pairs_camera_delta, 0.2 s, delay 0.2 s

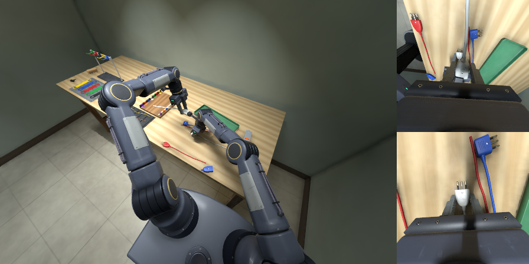R -24 10 909, -27 46 84, 48 -69 53, 33. L -90 -133 810, 20 69 69, 47 -69 55, 34. Camera 739, 0 -61 -79

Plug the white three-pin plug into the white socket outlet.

R: position x=+0 y=-8 z=-10 rotation rx=-0.1 ry=+0.0 rz=+0.0 grip=-10 | L: position x=+0 y=+0 z=+0 grip=-32
